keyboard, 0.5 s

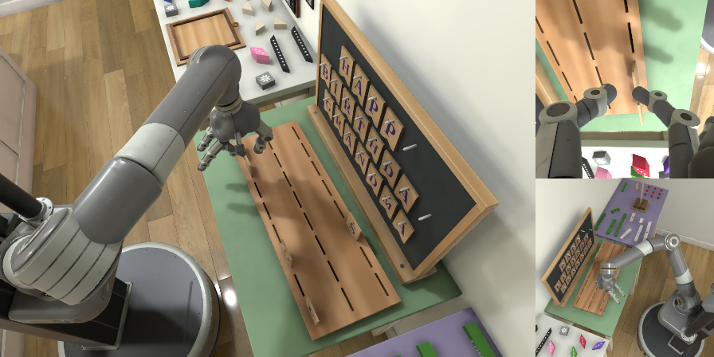R -108 708 532, 11 99 6, -99 12 -12, 20, tips 0 -23 176, 30 124 157, 0 20 178, -30 124 157. Base. Camera 851, -7 85 53, 100 8 0

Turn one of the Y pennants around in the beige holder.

> a14 f27 w12 k3 q3 j1 x1
